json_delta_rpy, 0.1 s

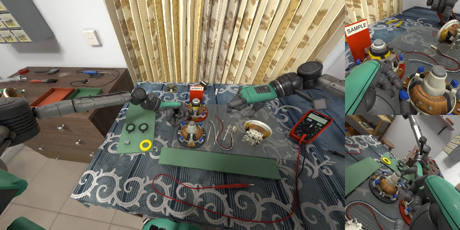R 543 -75 106, -9 33 -94, -26 90 34, 22, tips 17 21 106, 17 73 108, 6 44 74, -10 40 66, -22 39 59. L 516 119 29, -31 -55 -78, -84 54 -5, 11, tips 18 -28 106, 18 -65 108, 6 -43 74, -10 -40 66, -22 -39 59. Base. Head 18 36. Camera 172 27 473, 63 25 -73, 30 -95 -6

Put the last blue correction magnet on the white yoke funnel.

{"left": {"grip": 0.10, "thumb": {"thumb_x": 0.0, "thumb_y": -2.6, "thumb_z": 0.0}, "index": {"index_x": 0.5, "index_y": 3.0, "index_z": 0.0}}}
